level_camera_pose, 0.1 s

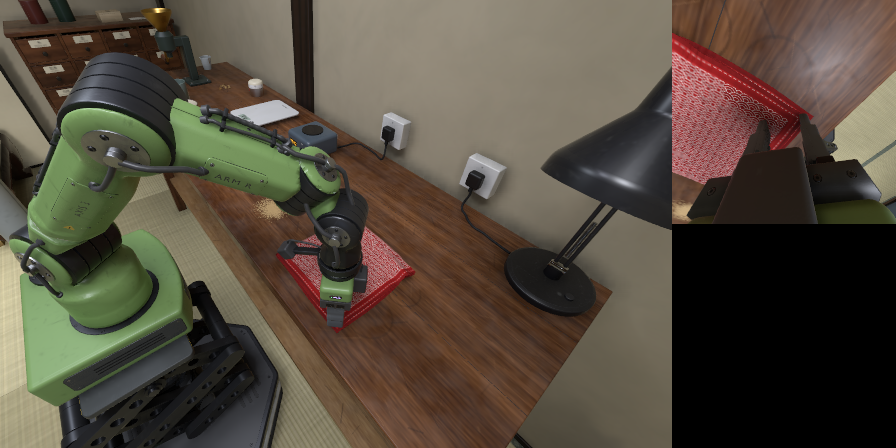R 18 500 308, 0 100 0, -11 0 -99, 44. Camera 1295, 2 68 73, 100 -3 0
R505625327500600500489500401044

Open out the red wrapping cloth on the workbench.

R505625327500600500489500401034
